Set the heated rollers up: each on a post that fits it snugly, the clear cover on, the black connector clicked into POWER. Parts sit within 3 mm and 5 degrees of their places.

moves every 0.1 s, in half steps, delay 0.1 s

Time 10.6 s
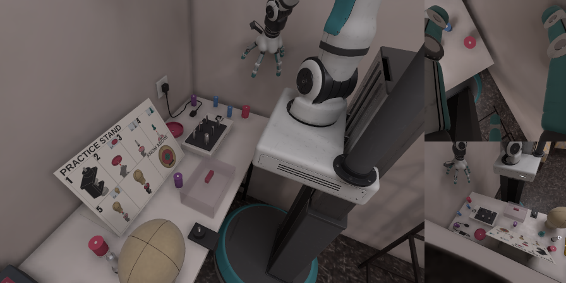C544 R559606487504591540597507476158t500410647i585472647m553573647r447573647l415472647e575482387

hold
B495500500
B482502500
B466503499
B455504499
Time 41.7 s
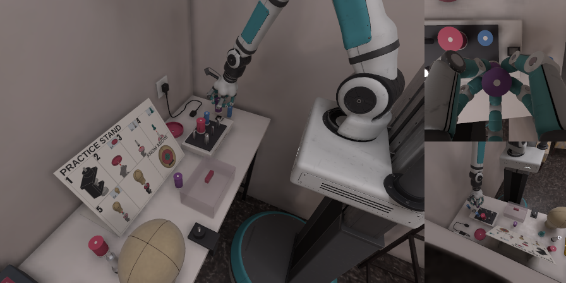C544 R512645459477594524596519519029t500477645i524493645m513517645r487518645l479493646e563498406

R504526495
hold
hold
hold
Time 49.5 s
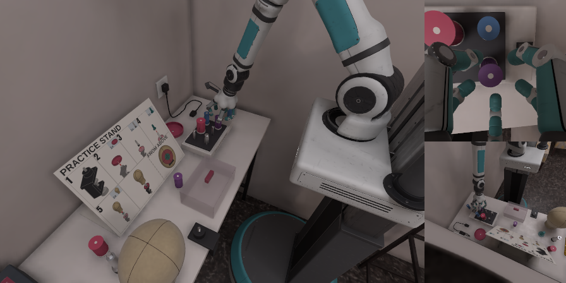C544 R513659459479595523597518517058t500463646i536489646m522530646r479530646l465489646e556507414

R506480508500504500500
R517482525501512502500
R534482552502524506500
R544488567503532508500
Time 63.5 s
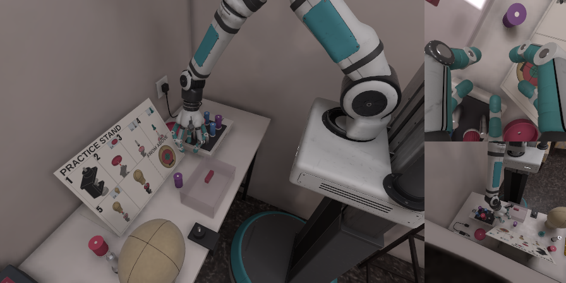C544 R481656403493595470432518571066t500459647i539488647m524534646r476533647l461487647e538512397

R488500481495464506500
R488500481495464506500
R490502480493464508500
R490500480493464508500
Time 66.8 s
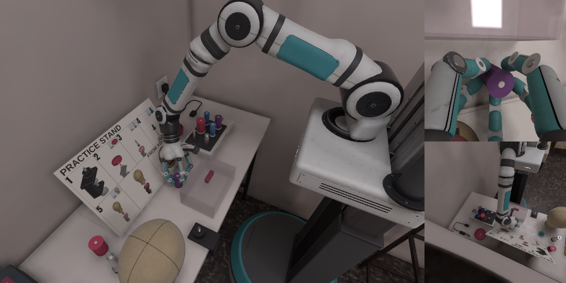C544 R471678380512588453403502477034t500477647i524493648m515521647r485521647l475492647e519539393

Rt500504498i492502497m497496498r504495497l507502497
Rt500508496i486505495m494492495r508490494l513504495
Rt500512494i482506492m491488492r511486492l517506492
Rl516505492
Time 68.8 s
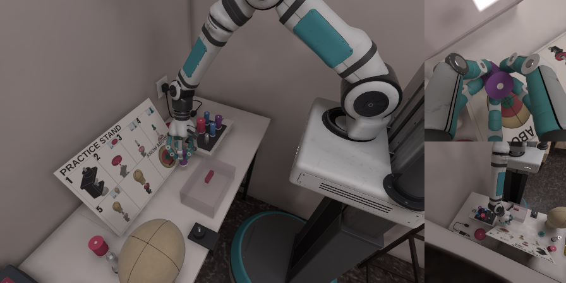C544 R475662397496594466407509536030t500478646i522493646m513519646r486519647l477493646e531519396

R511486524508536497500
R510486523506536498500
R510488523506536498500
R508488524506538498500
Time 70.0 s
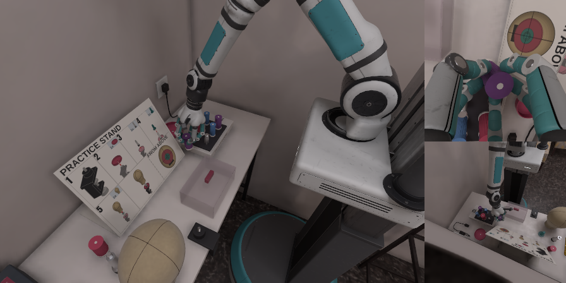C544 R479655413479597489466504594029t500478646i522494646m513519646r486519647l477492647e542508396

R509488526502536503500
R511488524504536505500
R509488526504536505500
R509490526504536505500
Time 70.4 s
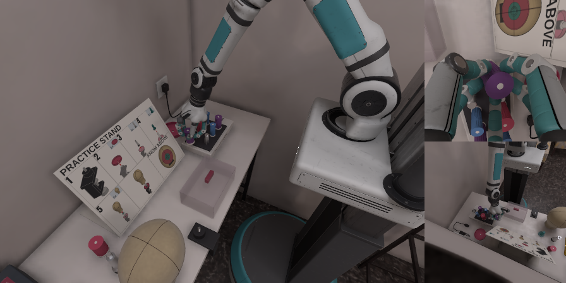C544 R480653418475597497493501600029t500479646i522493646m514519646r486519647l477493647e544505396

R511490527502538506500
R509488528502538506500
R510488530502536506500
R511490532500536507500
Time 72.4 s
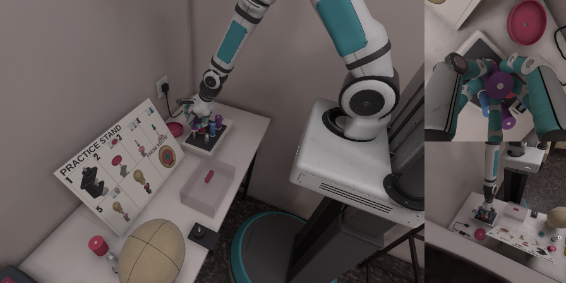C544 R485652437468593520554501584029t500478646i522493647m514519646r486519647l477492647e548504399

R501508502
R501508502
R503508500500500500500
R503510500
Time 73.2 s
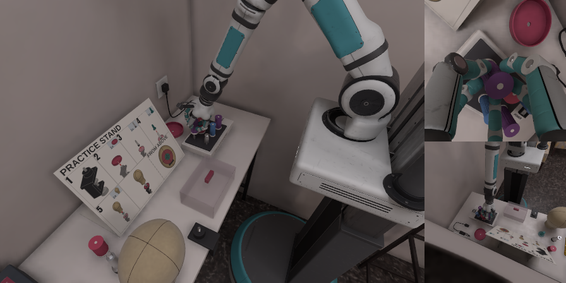C544 R485656437468593520554501584029t500478646i522493647m514519646r486519647l477492647e545507401

R503508500
R503510500
R503510500
R503508500
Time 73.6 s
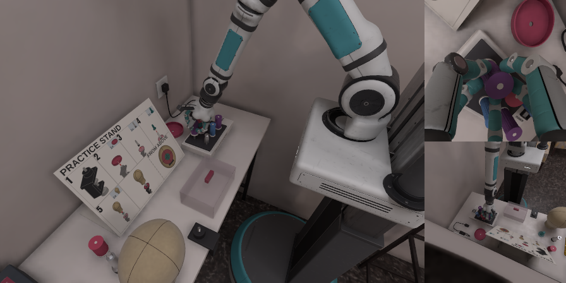C544 R485659437467593520554501584029t500478646i522493647m514519646r486519647l477492647e544509402

R504508502
R504508502
R503510500
R503510500m492489493l516505492
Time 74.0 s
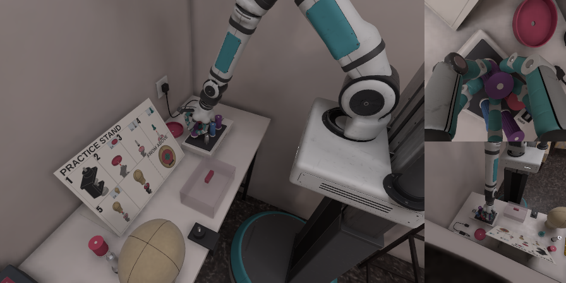C544 R485661437467592520554501584029t500478646i522493647m514518646r486519647l477492647e542510402

R503508500
R503508500
R503510500
R503510500
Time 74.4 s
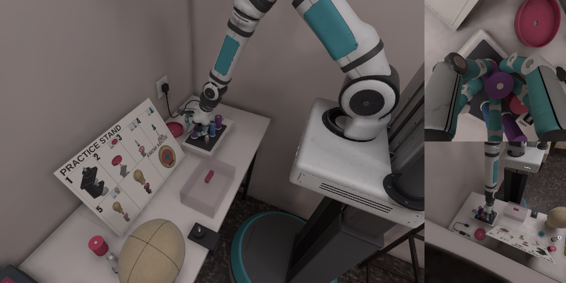C544 R485663437467592520554501584029t500478646i522493647m514518646r486519647l477492647e541512403

R504508502
R504508502
R503510500
R503510500
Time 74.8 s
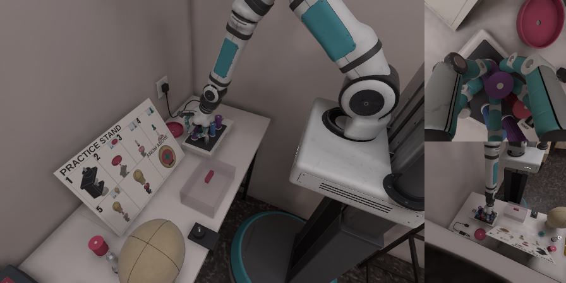C544 R485666437468593520554501584029t500478646i522493647m514518646r486519647l477492647e540514404

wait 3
Rt500507497i493503497m494494496r505492495l510503495
R503498500t500501499i499501499m499499499r501498499l502500499
Rt500499500i501500500m501500500r500501500l499500500
hold
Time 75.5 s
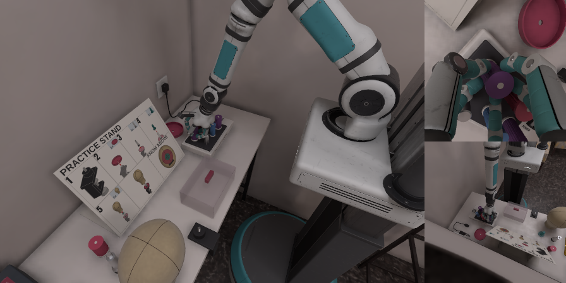C544 R485667437468593520554501584031t500477646i523493647m515519646r486519647l477492647e539515404

R503496500t500499500m500501500r499500500l499500500
R503494500i501500500m500501500r499501500
R503482500t500496500i504499500m502503500r497503500l496499500
R502466499t500492500i508497499m504506500r496506500l493498500
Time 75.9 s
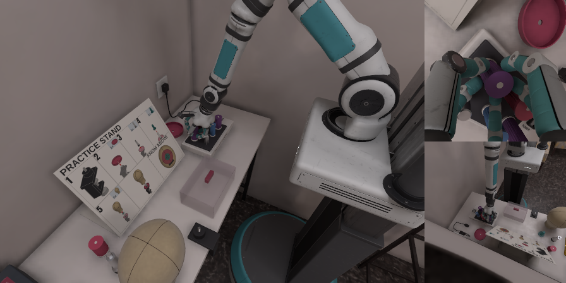C544 R485666437468593520554501584034t500475647i525492647m516520646r485521647l475492647e539514404

R498448491500498500500t500490500i509497499m506509500r494508500l491497500
R491436479500496500500t500489500i510496500m507510501r494509500l490497500
R475446451498490501500t500489500i511496500m507511500r493509500l489496500
R460466425497484500500t500490500i510497500m506509500r494508500l490497500
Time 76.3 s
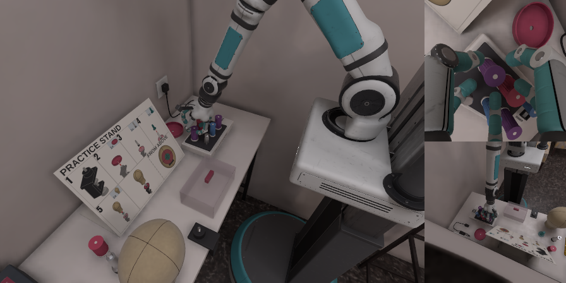C544 R483655433467592519552501585057t500463647i535489647m522530647r479529647l465489647e544507400

R452486411498482497500m503505500r496506500
R449496406500482497500
R449502403500482497500
R449502403502484496500
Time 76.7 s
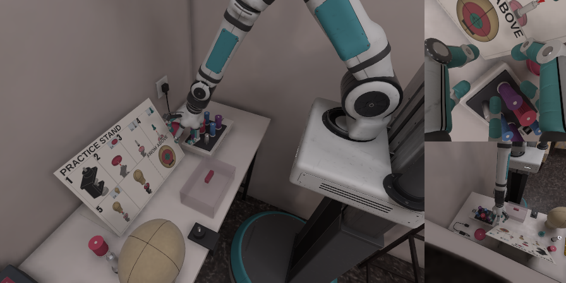C544 R473652414466593513540502592073t500455647i543486647m526536647r474536647l457486647e542505390

R451502402502484496500
R452502404503486498500
R453502405503486498500
R453504405500486497500
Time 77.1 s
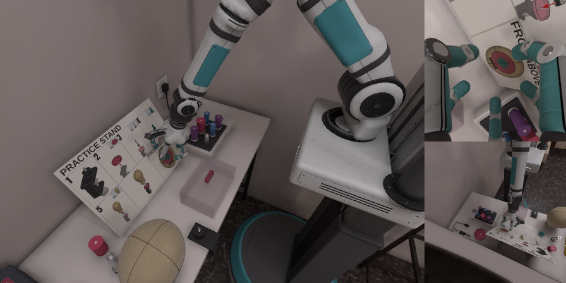C544 R461653393468594512529498596074t500455647i543486647m526536647r474536647l457486647e537508379

R453504408500486497500
R453502408500488497500
R451500406500488497500
R451502406500488497500
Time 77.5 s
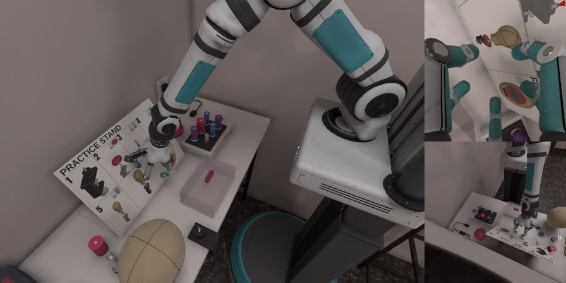C544 R450654372470595509520497598074t500455647i543486647m526536647r474536647l457486647e531513369

R451502406502490499500
R453502408500490500500
R453500408500490500500
R453500408502490499500
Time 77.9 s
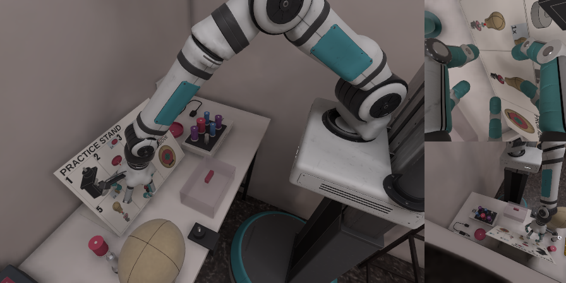C544 R440655354470595508513495599074t500455647i543486647m526536647r474536647l457486647e527519358

R451502406502490499500
R451502406502492499500
R453504408500492500500
R455508414500492500500
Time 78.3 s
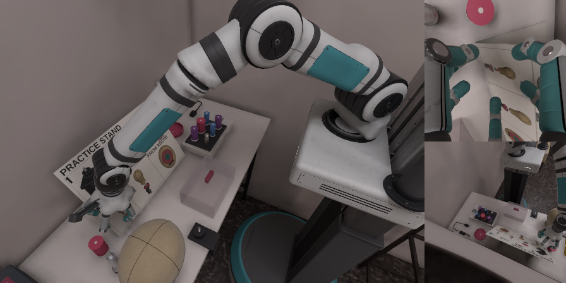C544 R429656333472596508506493600074t500455647i543486647m526536647r474536647l457486647e522530348

R462520433500494500500
R471530452500496500500
R482534473
R492530489
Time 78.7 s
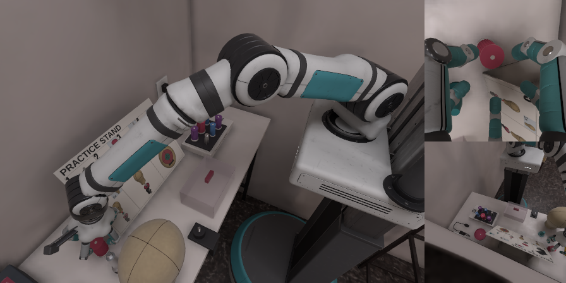C544 R419662317472596507501493600074t500455647i543486647m526536647r474536647l457486647e518544341

R497516500
R501504502
hold
hold
hold
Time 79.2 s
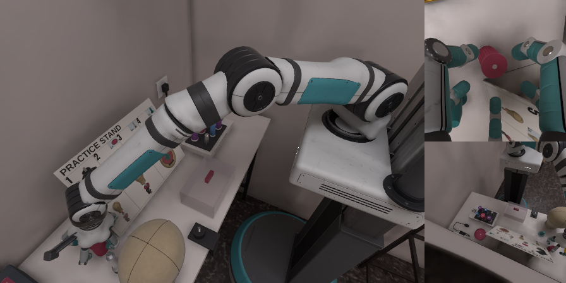C544 R418665316472596507501493600074t500455647i543486647m526536647r474536647l457486647e517549340

hold
R504496502
R504494502
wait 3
R500516503t500504500i497501500m498497500r502496500l504501500
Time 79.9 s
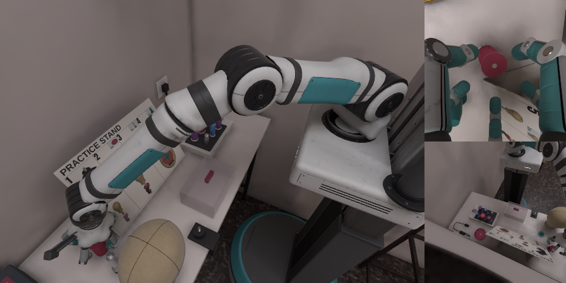C544 R418665316472596507501493600074t500455647i543486647m526536647r474536647l457486647e517549340

R496534505t500505500i495501500m497496500r503495500l505502500
R496542505t500505500m497496500r503495500l506502500
R497540502t500505500i495501500m497496500r504495500l506502500
R500534503t500505500i496502500m497496500r504495500l506502500
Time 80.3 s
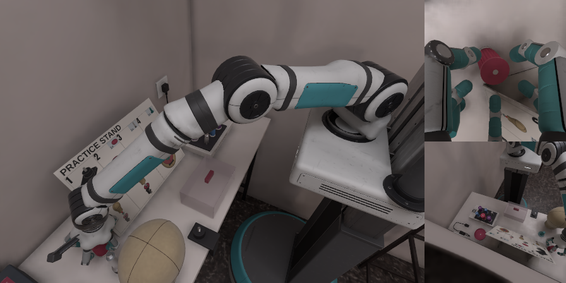C544 R417671317472596507501493600065t500460647i539487647m524533647r476532647l461488647e516555340

R500524503t500505500i496502500m497496500r504495500l506502500
Rt500505500i496502500m497496500r504495500l506502500
R504502502t500505500i495501500m497496500r504495500l506502500
Rt500505500i495501500m497496500r504495500l506502500
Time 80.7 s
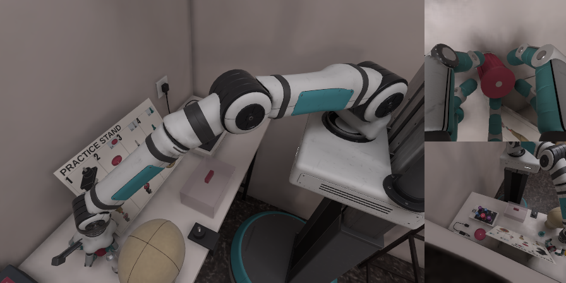C544 R416677317472596507501493600052t500466647i535489646m520528647r481527647l468490647e515560340

Rt500505500i495501500m497496500r504495500l506502500
R503496500t500505500i495502500m497496500r504495499l506502499
Rt500505500i495502500m497496500r504495499l506502499
Rt500501499i499501499m499499499r501498499l502501499
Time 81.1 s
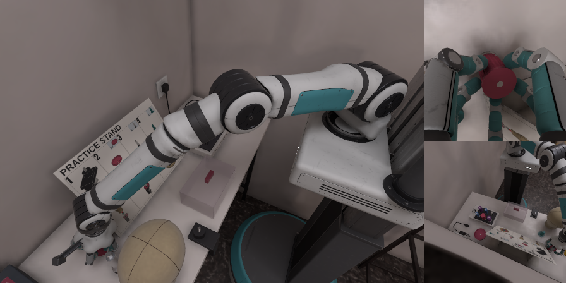C544 R416677317472596507501493600041t500471647i530490647m518524647r485522647l474492647e515560340

Rt500505498i493502497m496494497r504493497l507502497
Rt500509496i488504495m492489494r508489494l513504494
Rt500511495i485505493m490487493r510486492l516505492
Rm491487493
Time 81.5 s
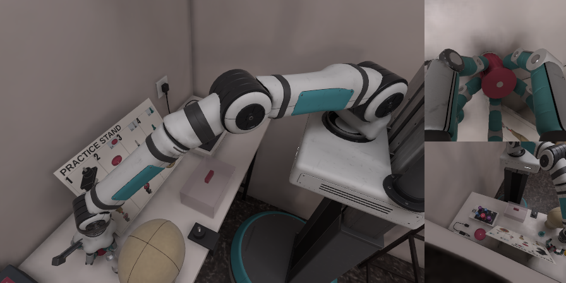C544 R416677317472596507501493600037t500473647i528491646m517523646r486520647l476492647e515560340

hold
Ri486504494
R503492500
R503472500
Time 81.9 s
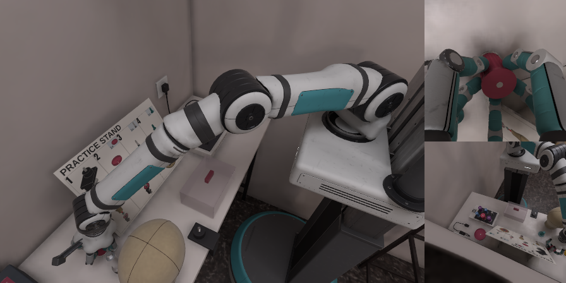C544 R416677317472596507501493600036t500473646i527491646m516523646r486520647l477492647e515560340

R503446500
R505420504502498499500
R509404508
R522408529
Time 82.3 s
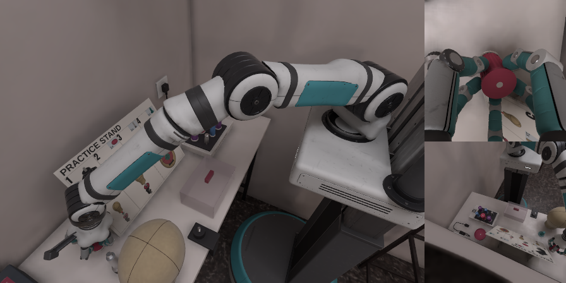C544 R417664317472596507500492600036t500473646i527491646m516523646r486520647l477492647e516552341

R539424551499498498500
R552450571500500497500
R559472581
R563486583500502497500
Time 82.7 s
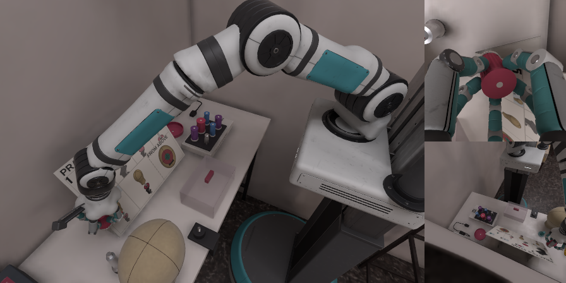C544 R424651327472596507500493600036t500473646i527491646m516523646r486520647l477492647e522532346

R564488584
R565488586500502497500
R565488586500502497500
R564488584500502497500
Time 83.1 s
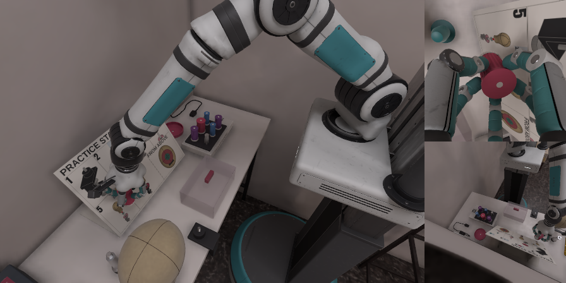C544 R439648348474596507501493600036t500473646i527491646m516523646r486520647l477492647e528519355

R563488586500504497500
R563488586500504497500
R564488584500504497500
R564486584499504498500
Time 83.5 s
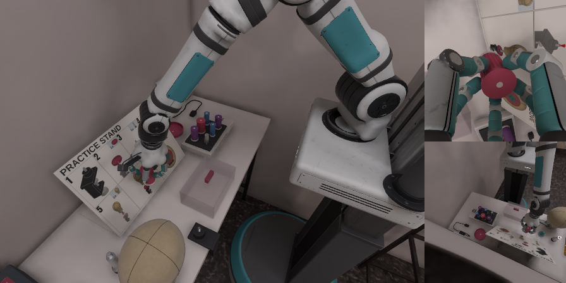C544 R451647364475597508503493600036t500473646i527491646m516523646r486520647l477492647e534510364

R563486586499506498500m493487494r510488492
R563488586500508497500
R564488584500508497500
R564488584500508500500
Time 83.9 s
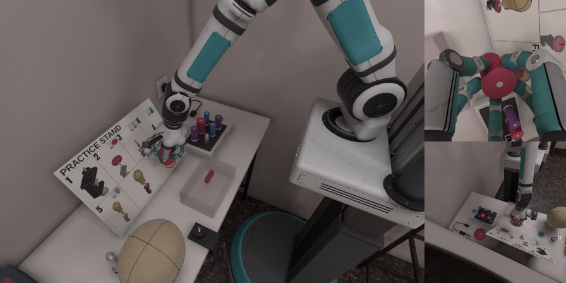C544 R466644385477597508508494599036t500473646i527491646m517522646r486520646l477493646e541503373

R564488584500510500500
R564488584500512497500
R563488586500512497500
R565490586500512500500
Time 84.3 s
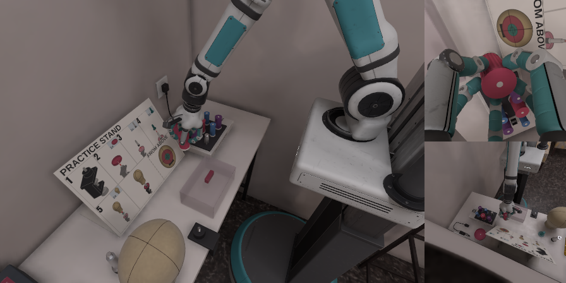C544 R480642403479597509515494599036t500473646i527491646m517522646r486520646l477493646e549498381

R564490584500514500500
R563492583500516500500
R558498579500516500500
R547516565502514499500
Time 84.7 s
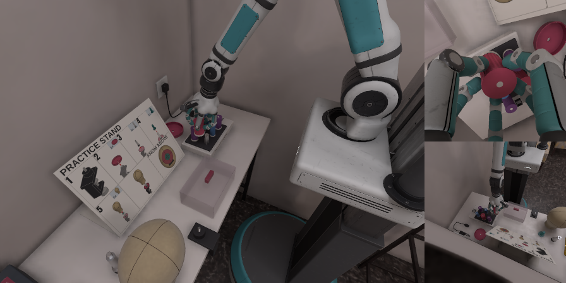C544 R493641421479597511526495596036t500473646i527491646m517522646r486520646l477493646e556495388

R534532545502510499500
R520538523t500511495m491488494r509488493
R509532508500502500500
R504518502
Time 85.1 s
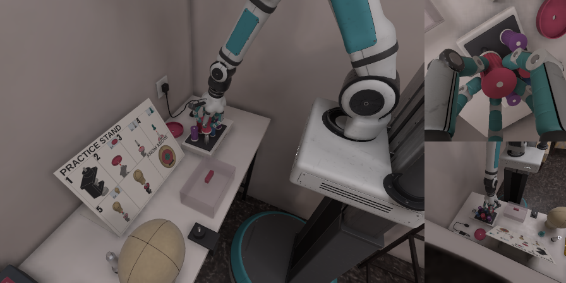C544 R499647430481597512532495595036t500473646i527491646m517522646r486520646l477493646e555498395

hold
hold
hold
hold
hold
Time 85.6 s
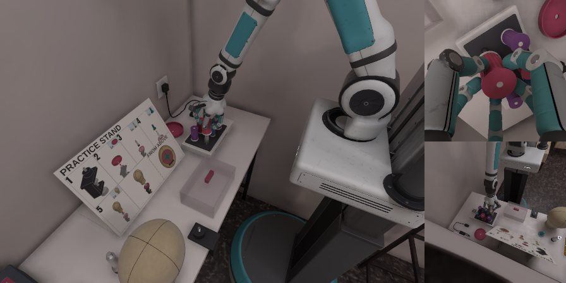C544 R499649430481597512532495595036t500473646i527491646m516522646r486520646l477493646e554499396

R502500499
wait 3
R506500501
R506502501501500502500
R506504501502500503500
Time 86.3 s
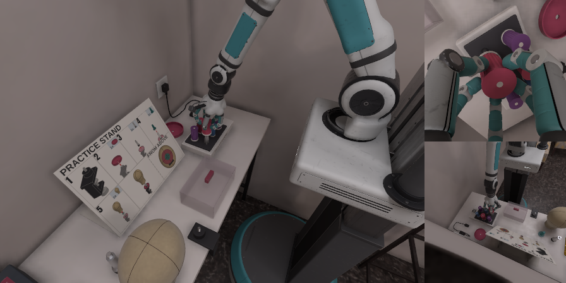C544 R499649430481597512532495595036t500473646i527491646m516522646r486520646l477493646e553499396

R506506501502500503500
R503506500
R503506500
R503508500
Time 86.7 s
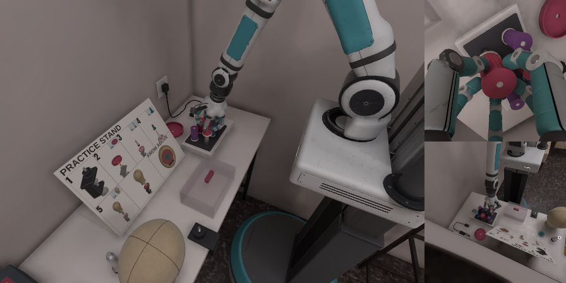C544 R499651430479597513532494594036t500473646i527491646m516522646r486520646l477493646e553500397

R503510500
R501510502
R503510500
R503510500
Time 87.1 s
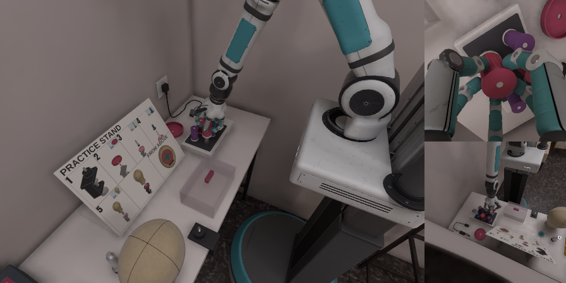C544 R499653430479597514532494594036t500473646i527491646m516522646r486520646l477493646e551501398

R503508500
R503508500
R503510500
R503510500
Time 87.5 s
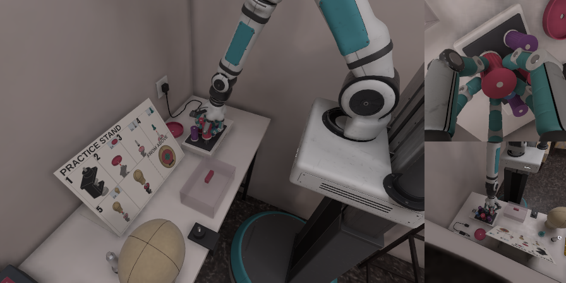C544 R499655430479597514532494594036t500473646i527491646m516522646r486520646l477493646e550503399

R503508500
R503508500
R503510500
R503510500
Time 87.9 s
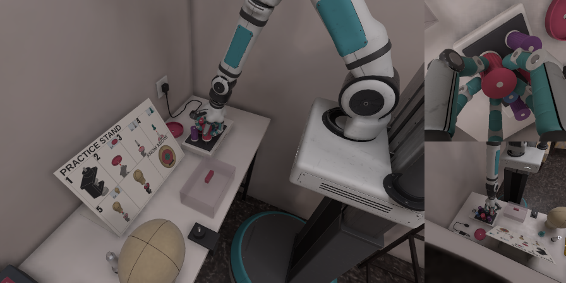C544 R499658430479597514532494595036t500473646i527491646m516522646r486520646l477493646e548504400

R503508500r508487493l514503493
R503508500
R503510500
R503510500
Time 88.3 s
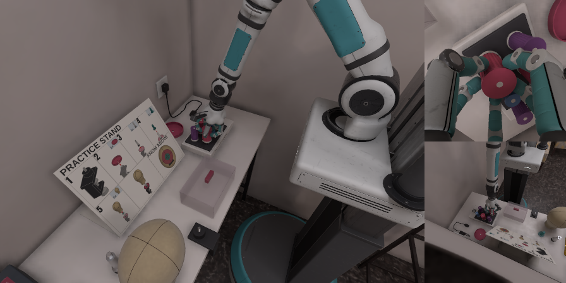C544 R499660430479597514532494594036t500473646i527491646m516522646r486519646l477492646e547506400

R503510500
R504508499
R504508499
R503510500
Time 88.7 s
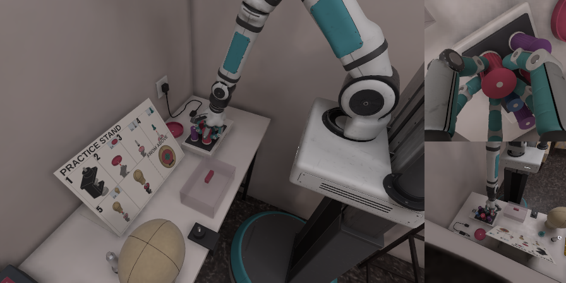C544 R499663430479597513532494594036t500473646i528491646m516522646r486519646l477492646e545508401

R503510500
R503510498
R503510498
R503506500
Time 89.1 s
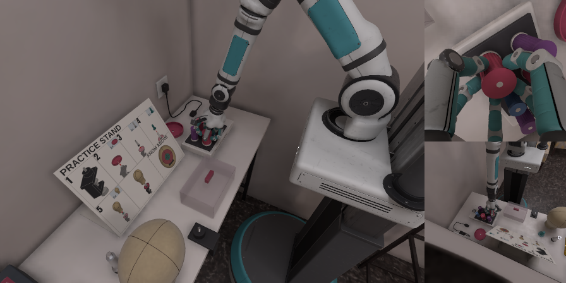C544 R499665430479597513532494595036t500473646i528491646m516522646r486519646l477492646e544509402

R503502500m492488494r509488493l514505493
hold
hold
Rt500506498i493502497m496494497r505494497l507502497
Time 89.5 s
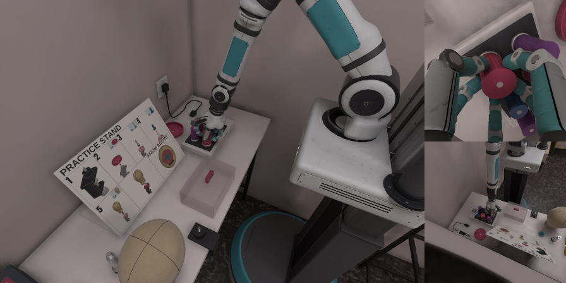C544 R499666430479597513532494594037t500473646i528491646m517523646r486520647l477492647e543510403

R503500500t500499500i499500500m500499500r500499500l500499500
Ri501500500m500501500r499500500
R503500500r499500500l499500500
R503498500t500499500m500501500r500501500
R503494500i501500500m501501500r499501500l499500500
R503482500t500495500i504498500m503504500r497504500l495498500
